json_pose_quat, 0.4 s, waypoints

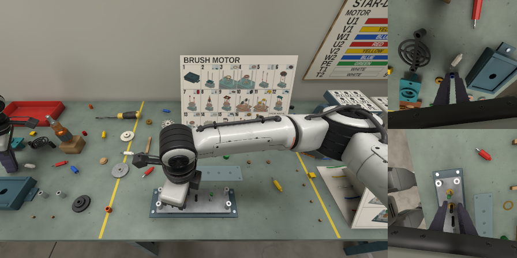R 324 29 34, 0 0 -100, 97 -26 0, 28. L 435 624 18, -19 32 -93, -86 -51 0, 12. Base. Head 0 48. Camera 149 0 530, 67 0 -74, 0 -100 0
{"right": {"position": [0.324, 0.029, 0.034], "rotation": [0.001, 0.794, 0.608, 0.001], "gripper": 0.028}, "left": {"position": [0.435, 0.624, 0.018], "rotation": [0.095, -0.851, 0.488, 0.167], "gripper": 0.012}, "base": [0.000, 0.000, 0.000], "head": [0.000, 0.839]}

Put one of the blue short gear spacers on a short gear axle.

{"right": {"position": [0.332, 0.022, 0.083], "rotation": [0.001, 0.794, 0.608, 0.000]}, "left": {"position": [0.431, 0.598, 0.087], "rotation": [0.098, -0.844, 0.501, 0.165], "gripper": 0.000}}
